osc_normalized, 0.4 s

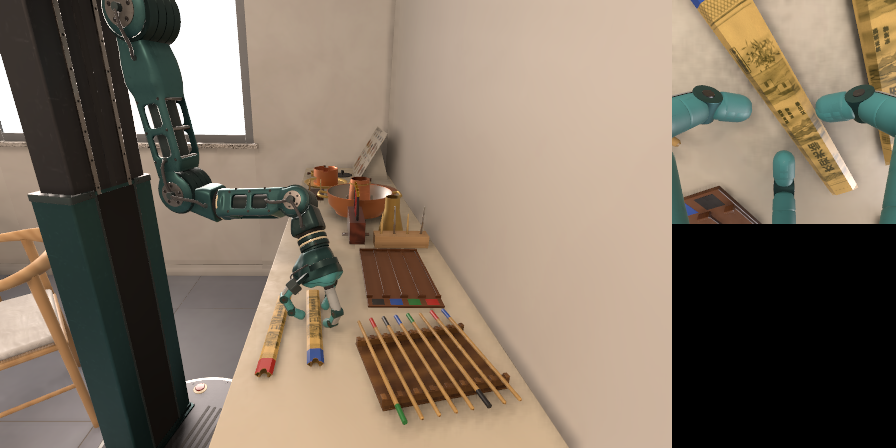R 438 -61 18, 0 0 -100, -74 67 0, 52, tips 0 -35 140, 30 17 140, -30 17 140. Base. Camera 613 -666 460, -21 91 -35, 97 23 1

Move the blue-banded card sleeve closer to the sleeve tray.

[0.000, 0.000, -0.085, 0.000, 0.000, 0.000, 0.30, 0.000, 0.000, 0.000, 0.000, 0.000, 0.000, 0.000, 0.000, 0.000, 0.000, 0.000, 0.000]
